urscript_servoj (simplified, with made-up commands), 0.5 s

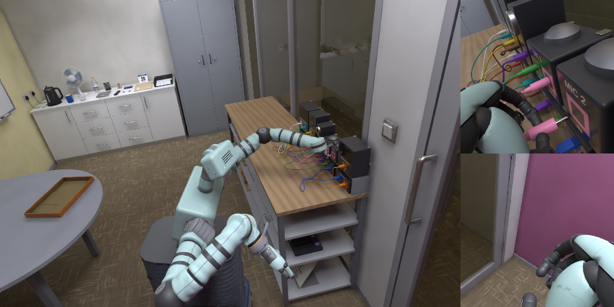R joints 150 122 -95 131 -140 112 -110, 471 -402 243, 46 24 -85, 47 -88 0, 12, tips 14 22 91, 14 57 92, 6 36 62. L joints 123 68 -103 72 -148 113 -73, 700 427 132, 45 14 -88, 30 -95 0, 2, tips 15 -28 90, 17 -47 91, 6 -38 52. Torso joints 96. Base. Camera 471 -1007 1013, -18 85 -49, 98 13 -13
right: servoj([2.6187, 2.1275, -1.6527, 2.2897, -2.4409, 1.9581, -1.9171])
right: rq_move(216)
right: set_thumb([0.014, 0.022, 0.091])
right: set_index([0.014, 0.057, 0.092])
right: set_middle([0.006, 0.036, 0.062])
left: servoj([2.1453, 1.1820, -1.7995, 1.2497, -2.5852, 1.9794, -1.2794])
left: rq_move(250)
left: set_thumb([0.015, -0.028, 0.090])
left: set_index([0.017, -0.047, 0.091])
left: set_middle([0.006, -0.038, 0.052])
set_torso([0.096])
set_base([0.000, 0.000, 0.0000])

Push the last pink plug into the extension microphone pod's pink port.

right: rq_move(215)
right: set_index([0.014, 0.057, 0.091])
right: set_middle([0.006, 0.036, 0.061])
left: servoj([2.1289, 1.1566, -1.7955, 1.1914, -2.5743, 1.9596, -1.3015])
left: rq_move(255)
left: set_thumb([0.017, -0.038, 0.086])
left: set_index([0.018, -0.037, 0.085])
set_base([0.000, 0.000, -0.0003])
